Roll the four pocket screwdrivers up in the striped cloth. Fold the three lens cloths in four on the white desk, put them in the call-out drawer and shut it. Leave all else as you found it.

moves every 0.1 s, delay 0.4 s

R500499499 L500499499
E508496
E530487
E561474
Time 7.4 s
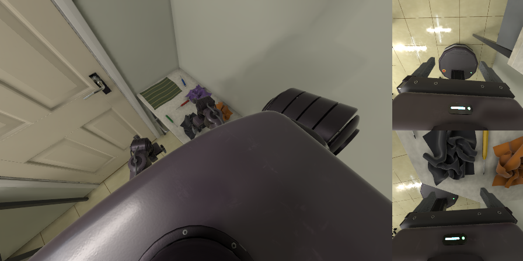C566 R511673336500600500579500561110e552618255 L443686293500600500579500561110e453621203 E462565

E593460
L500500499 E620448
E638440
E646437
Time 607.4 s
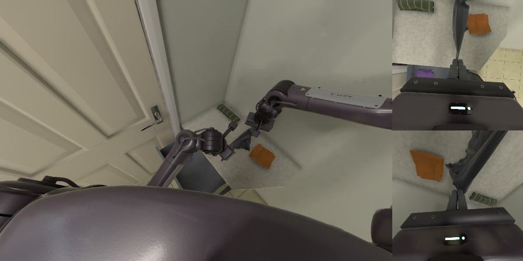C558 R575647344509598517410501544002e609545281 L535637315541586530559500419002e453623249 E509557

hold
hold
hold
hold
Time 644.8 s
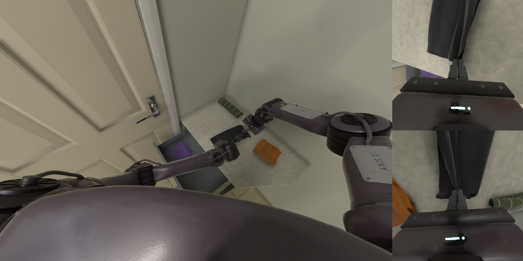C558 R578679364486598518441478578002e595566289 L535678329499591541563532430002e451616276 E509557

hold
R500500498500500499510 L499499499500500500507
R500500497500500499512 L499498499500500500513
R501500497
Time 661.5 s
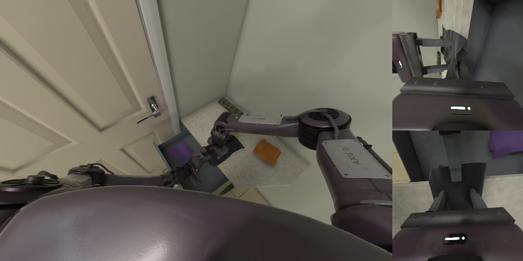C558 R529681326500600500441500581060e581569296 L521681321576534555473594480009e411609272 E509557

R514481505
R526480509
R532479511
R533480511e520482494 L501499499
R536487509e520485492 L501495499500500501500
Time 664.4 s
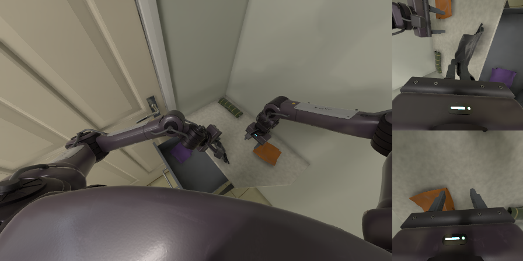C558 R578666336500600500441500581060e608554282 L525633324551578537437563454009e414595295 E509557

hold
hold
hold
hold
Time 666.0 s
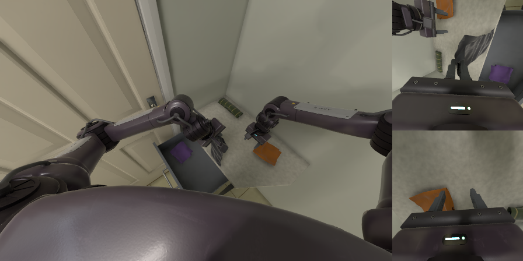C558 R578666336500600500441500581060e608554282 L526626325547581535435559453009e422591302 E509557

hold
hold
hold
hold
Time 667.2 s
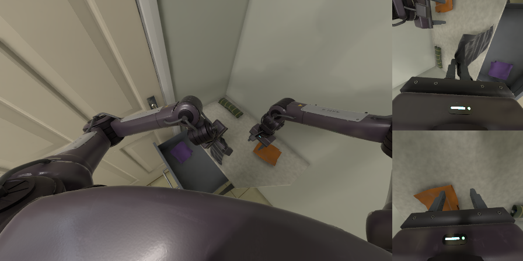C558 R584666332500600500441500581060e611553279 L527627325540581542434558452009e427588306 E509557

L506505504
L507504505
L506504505500500501500
L506504504
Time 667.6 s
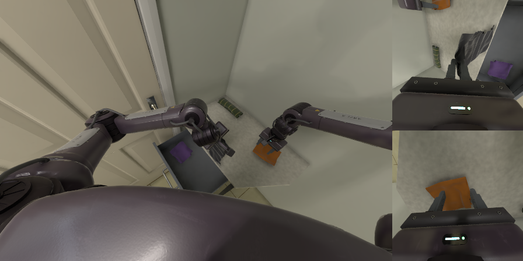C558 R594665326500600500442500581060e617552271 L528631326537582543433556451009e429585309 E509557

L507505504499500500500
L507508505499500500500
L508510506499500501500
L509511507499500501500
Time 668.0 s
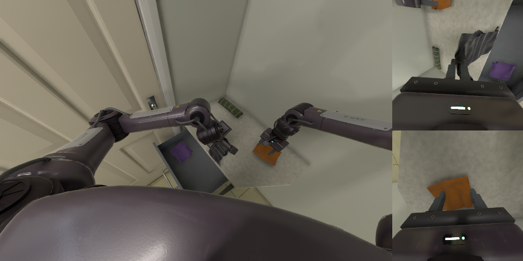C558 R594665326500600500441500581060e618551270 L532633329537583542432555451009e431585309 E509557

L509512507499500501500e509506497
L509512506499500501500e509507497
L509512506499501501500
L509512506499501500500
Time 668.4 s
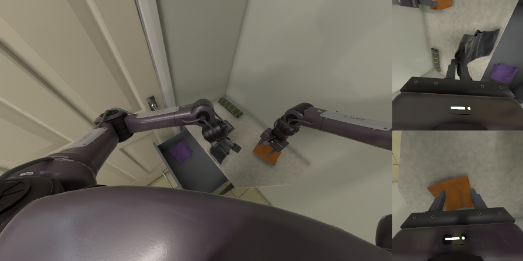C558 R594665326500600500441500581060e618551270 L536637332536584541431553450009e435586310 E509557

L509511506499500500500
L508511506498500501500
L508511506
L508512505499501500500
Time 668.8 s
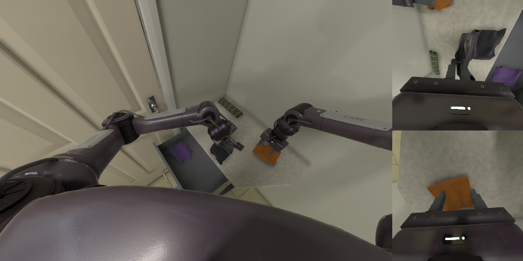C558 R594665326500600500441500581060e618552270 L540643335534585539430551450009e439588309 E509557

L508512505499501500500
L507511506499500500500
L508511505498500500500
L508512506498501500500
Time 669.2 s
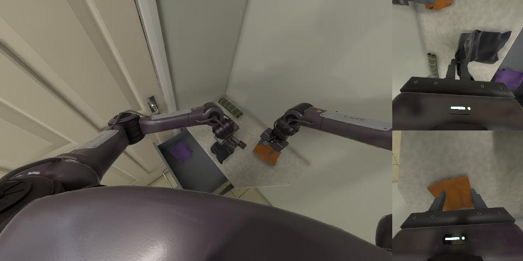C558 R594665326500600500441500581060e618551270 L544649338533587537429549449009e443588309 E509557

L507511505
L506509505499500500500
L506508504
L506508505499501500500
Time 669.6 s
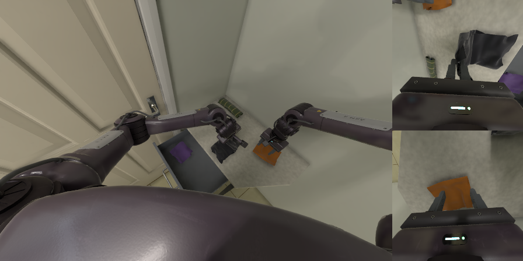C558 R594665326500600500441500581060e618552270 L549655341533588534429547448009e448589309 E509557

L506508504499501500500
L503504502
hold
hold
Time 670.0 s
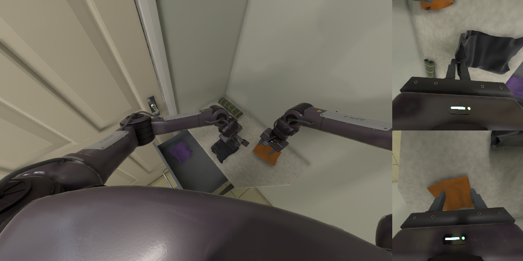C558 R594665326500600500441500581060e618551270 L552659344533589532428546448009e452589308 E509557

hold
hold
L498500499
hold
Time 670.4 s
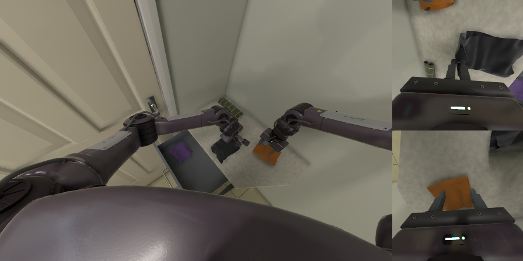C558 R594665326500600500441500581060e618551270 L553661345533589532428546448009e455589308 E509557

L498499499
hold
hold
L494499495501500496500
L489499491503501493500
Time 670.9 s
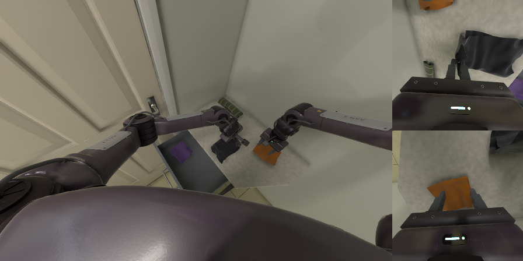C558 R594665326500600500441500581060e618551270 L553661345533589532428546448009e455589308 E509557

L486499489505501492500
L486499489505500492500
L487502489504501492500
L489504489504501493500
L489505489504501493500
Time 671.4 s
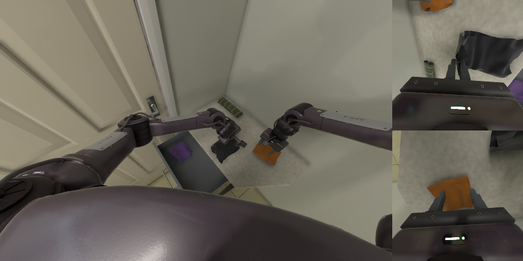C558 R594665326500600500441500581060e617551270 L551661343538586533430550449009e448590307 E509557

L488505489503501493500
L488505490503501493500
L488505490504501493500
L490505491503501495500
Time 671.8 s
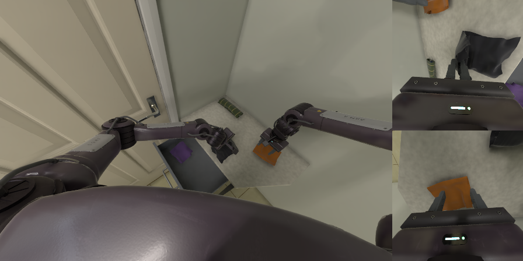C558 R594665326500600500441500581060e618552270 L546662339548579538436561454009e436592306 E509557

L492506493502500496500
L493507494502500497500
L493507493502500498500
L493506493502500498500
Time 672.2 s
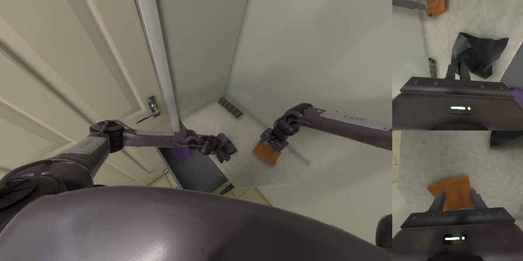C558 R594665326500600500441500581060e618552270 L541665334556572541442570458009e426592303 E509557

L492507493502500498500
L491506493502500497500
L492505494
L495503496501500499500
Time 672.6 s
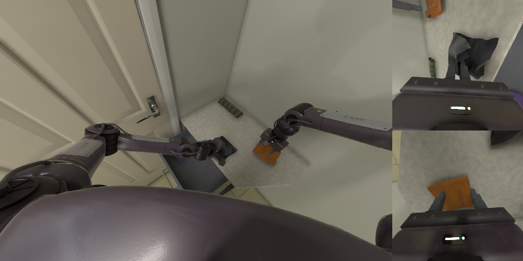C558 R594665326500600500441500581060e618552270 L538668332559568543445573460009e423593301 E509557

hold
hold
hold
hold
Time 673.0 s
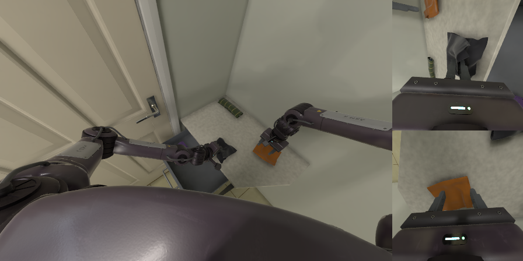C558 R594665326500600500441500581060e618552270 L535671329562565545447576462009e420594299 E509557

L498502498497500503500
L496505496494500507500
L494506495493500509500
L494506496493500510500
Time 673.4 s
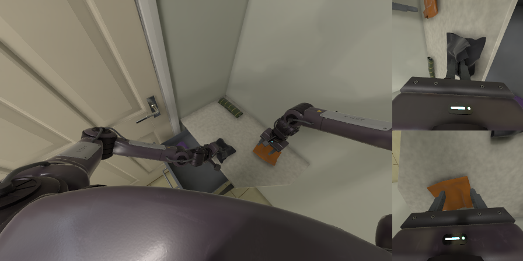C558 R594665326500600500441500581060e618552270 L535671329562565545447576463009e420595299 E509557

L497506498492500511500e515498508
L500506500491500512500
L501505500491500513500
L500505500491500512531
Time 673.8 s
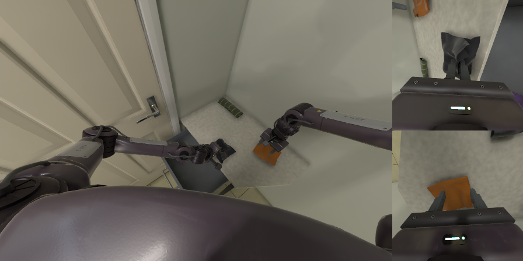C558 R594665326500600500441500581060e618552270 L533674327554574539440567457009e421594300 E509557

L499503499494500508500
hold
hold
hold
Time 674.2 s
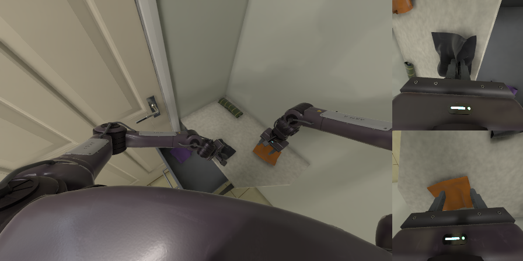C558 R594665326500600500441500581060e618552270 L533676327540587529429549449009e429594303 E509557

hold
L499498499
L498495499501500499500
L497492498502500498500
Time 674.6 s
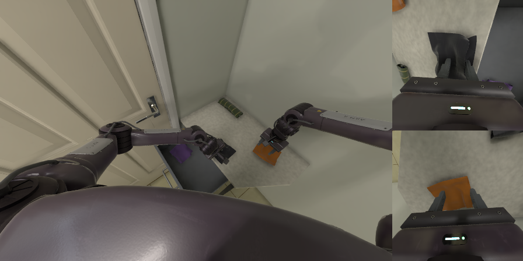C558 R594665326500600500441500581060e618551270 L533677327535590526427544447040e433594303 E509557

L496491497
L495491496501500498500
L492488494503500495500
L488485491505500493500
